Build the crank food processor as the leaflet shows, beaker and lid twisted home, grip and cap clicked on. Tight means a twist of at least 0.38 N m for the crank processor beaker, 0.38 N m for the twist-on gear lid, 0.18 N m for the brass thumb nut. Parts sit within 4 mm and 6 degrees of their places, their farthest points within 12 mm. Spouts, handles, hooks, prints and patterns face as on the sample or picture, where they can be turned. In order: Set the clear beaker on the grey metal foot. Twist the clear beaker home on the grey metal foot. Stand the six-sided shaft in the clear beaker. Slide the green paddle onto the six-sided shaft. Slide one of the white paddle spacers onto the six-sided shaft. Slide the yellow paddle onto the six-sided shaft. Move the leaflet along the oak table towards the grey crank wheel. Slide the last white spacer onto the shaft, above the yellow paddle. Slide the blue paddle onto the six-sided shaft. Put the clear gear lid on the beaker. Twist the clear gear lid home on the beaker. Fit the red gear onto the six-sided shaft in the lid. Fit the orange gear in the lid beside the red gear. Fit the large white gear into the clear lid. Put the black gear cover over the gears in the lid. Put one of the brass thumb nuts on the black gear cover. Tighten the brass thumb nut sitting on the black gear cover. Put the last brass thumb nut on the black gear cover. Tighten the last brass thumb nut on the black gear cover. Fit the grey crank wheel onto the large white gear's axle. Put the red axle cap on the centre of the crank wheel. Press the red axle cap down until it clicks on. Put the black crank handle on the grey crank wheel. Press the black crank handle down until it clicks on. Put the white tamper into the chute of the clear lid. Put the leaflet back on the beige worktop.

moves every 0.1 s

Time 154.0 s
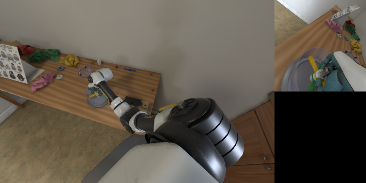C553 R424657362498600496404499528012t517528606i518565608m506545565r490543558l479541553e494620296 E457553

Rt500498500i500502500m500500501
R500497499t500495500i500505500
R500492498t499495500i499505500
R500484498t500497500
R499474497
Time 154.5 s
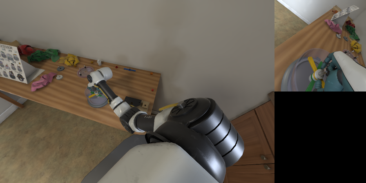C553 R424655362498600496404499528019t517523606i517569608m506545566r490541559l478540553e494620296 E457553

R499465496i500502500l500500501
R499463495i500501500m500499504r500500502l500499503
R499467495m500499505r500498503l500499504
R499475495m500500506r500498504l501499504
Rm500500505l501500504
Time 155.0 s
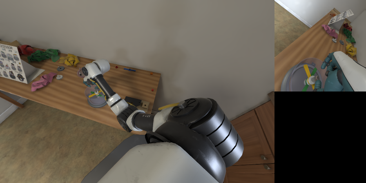C553 R424639361498600496404499528019t517523606i517571608m506544571r490540562l478539557e491617297 E457553

R500495498r500500502l501500502
Rr500500502l500500501
Rm500500501l500500501
Rr500500502
Rr500501501
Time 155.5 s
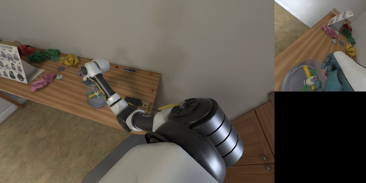C553 R424638360498600496404499528019t517523606i517571608m506544574r490539565l479539560e491617297 E457553

Rr500501501
B504507500
B512519500
B521532499
B526540499
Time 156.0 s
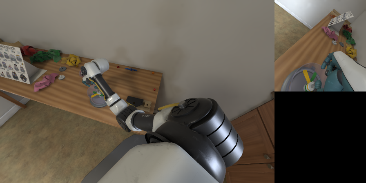C553 R422638360497600496404498528019t517523606i517571608m506544574r490540566l479539560e486617295 E457553

B528542500
B525539500
B519530500
B510515500
B505504500
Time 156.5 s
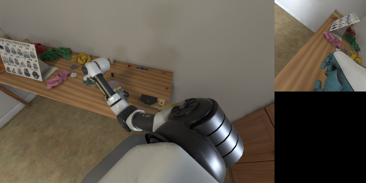C553 R426639361499600496404500528019t517523606i517571608m506544574r490540566l479539560e495618297 E457553

B506501500
B513503500
B522506500
B529510500
B535513499
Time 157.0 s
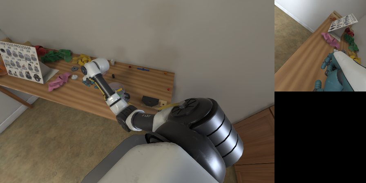C553 R423638360497600496404499528019t517523606i517571608m506544574r490540566l479539560e488617297 E457553

B539513499
B543514500
B544514500
B544514500
B545514500
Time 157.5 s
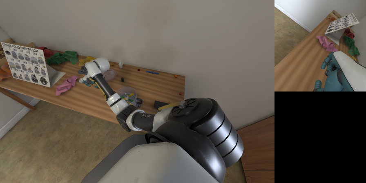C553 R424638360498600496404499528019t517523606i517571608m506544574r490540566l479539560e490617297 E457553

B543514500
B540513499
B537512499
B531510500
B525508500
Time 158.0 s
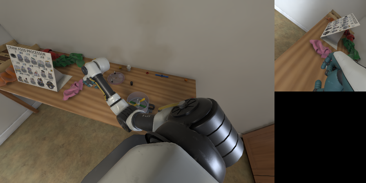C553 R425638360498600496404499528019t517523606i517571608m506544574r490540566l479539560e492617296 E457553

B518506500
B511504500
hold
hold
hold
